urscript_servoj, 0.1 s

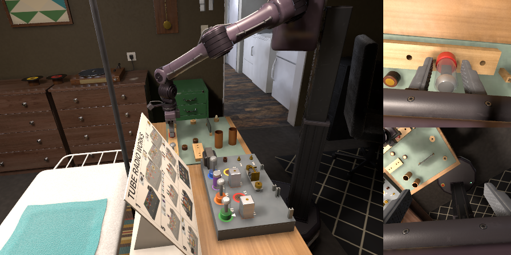R joints 149 -11 -117 70 -78 67 164, 436 88 574, 0 0 -100, 0 -100 0, 110. L joints 65 42 -96 57 -61 -3 133, 531 359 49, 0 0 -100, 47 -88 0, 42. Torso joints 933. Base. Camera 41 1250 595, 35 -81 -46, -93 -37 -5
servoj([2.6051, -0.2004, -2.0455, 1.2303, -1.3529, 1.1721, 2.8709]) # right
rq_move(0) # right
servoj([1.1399, 0.7348, -1.6729, 0.9871, -1.0695, -0.0541, 2.3173]) # left
rq_move(157) # left
set_torso([0.933])
set_base([0.000, 0.000, 0.0000])

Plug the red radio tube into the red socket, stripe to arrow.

servoj([1.1300, 0.7258, -1.6742, 0.9682, -1.0595, -0.0490, 2.3087]) # left
rq_move(250) # left
set_base([0.000, 0.000, 0.0003])
